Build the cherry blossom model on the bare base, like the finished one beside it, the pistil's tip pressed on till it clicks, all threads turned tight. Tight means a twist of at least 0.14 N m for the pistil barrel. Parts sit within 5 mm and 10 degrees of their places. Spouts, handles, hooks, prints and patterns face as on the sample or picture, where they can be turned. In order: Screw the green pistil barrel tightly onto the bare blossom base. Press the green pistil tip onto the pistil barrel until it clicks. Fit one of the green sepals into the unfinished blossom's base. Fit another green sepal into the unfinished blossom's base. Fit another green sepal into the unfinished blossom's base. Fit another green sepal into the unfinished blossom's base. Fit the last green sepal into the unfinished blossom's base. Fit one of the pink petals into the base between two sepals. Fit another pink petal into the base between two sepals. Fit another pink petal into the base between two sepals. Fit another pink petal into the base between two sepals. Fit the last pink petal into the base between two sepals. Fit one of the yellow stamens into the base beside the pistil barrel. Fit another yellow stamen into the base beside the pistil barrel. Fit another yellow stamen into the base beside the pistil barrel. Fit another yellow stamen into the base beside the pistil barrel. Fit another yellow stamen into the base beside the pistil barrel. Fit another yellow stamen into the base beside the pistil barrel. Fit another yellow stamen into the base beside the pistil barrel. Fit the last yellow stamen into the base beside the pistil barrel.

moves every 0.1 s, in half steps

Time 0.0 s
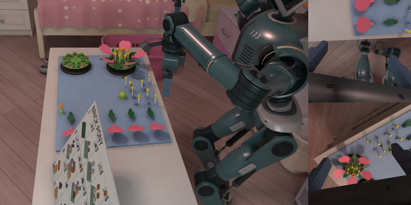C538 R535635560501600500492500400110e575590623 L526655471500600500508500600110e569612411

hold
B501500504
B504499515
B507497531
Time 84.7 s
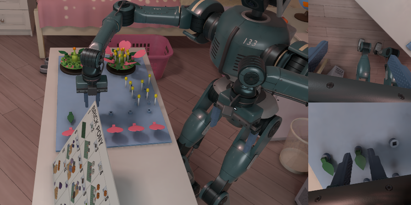C538 R460706497499600506598500521024e482636564 L568655414500600500436499577110e641612402

R490532499500498500500
R496530499
R498526499
R500520500
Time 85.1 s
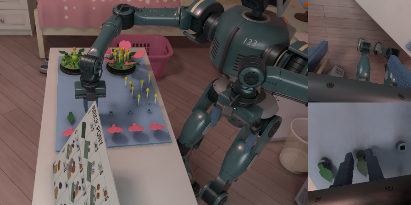C538 R459712497499600506598499522023e482638562 L568655413500600500436499577110e641612402

R500510500
R500502500
hold
R500500500500500500477
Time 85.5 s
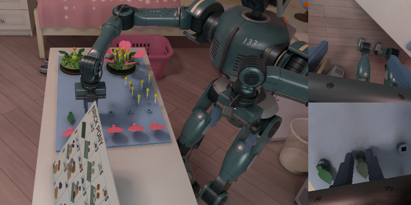C538 R459713497499600506598500522022e482639562 L568655414500600500436499577110e641612402

hold
hold
R500500500
hold
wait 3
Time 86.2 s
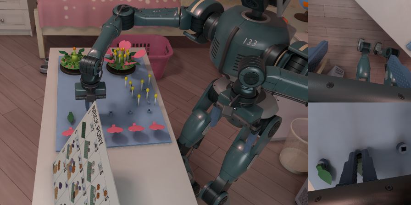C538 R459713497499600506598500522010e482639562 L568655414500600500436499577110e641612402

R500484500
R499466504500502500500
R492460518500508500500
R482468536500514500500
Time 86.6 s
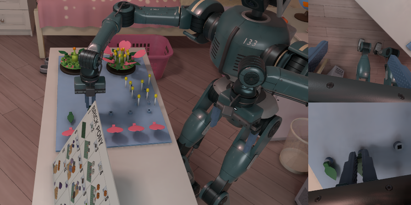C538 R458706499499600506598500518010e482637564 L568655413500600501436499577110e641611402

R464472564498526499500
R451474589498536499500
R444478606498544499500
R441480613497548501500
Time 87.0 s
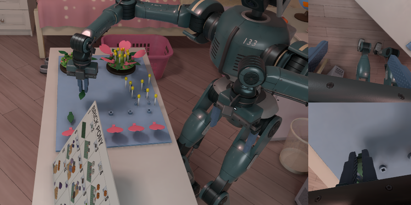C538 R447701518501600505600500491010e484635578 L568655414500600501436499577110e641612402

R439480614497548501500
R439482614497546501500
R439484614497546501500e516490552 Le500500500
R438486616497548501500
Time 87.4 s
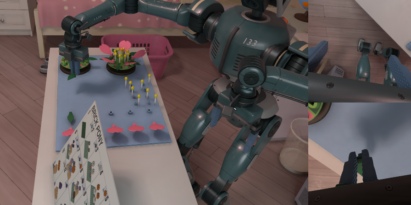C538 R435697543501600502591500458010e487634592 L568655413500600501436499577110e641612402

R436488616497548501500
R439492613499548502500
R444498604499544502500
R451502589499536502500
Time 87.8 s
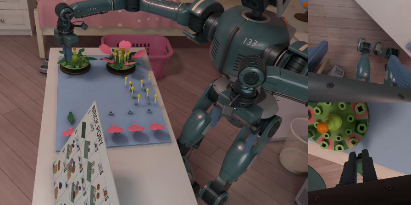C538 R422696566501600501572500430010e490634597 L568655414500600500436499577110e641612402

R465506562499524502500
R480508535501516503500
R491506514
hold
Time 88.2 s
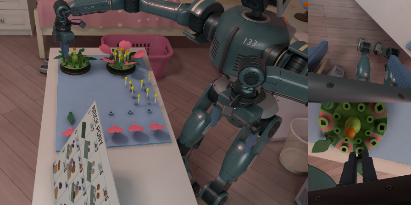C538 R418697573500600501564501424010e489634596 L568655414500600500436499577110e641612402

hold
hold
R500502500
R501506503
R501510503498500499500
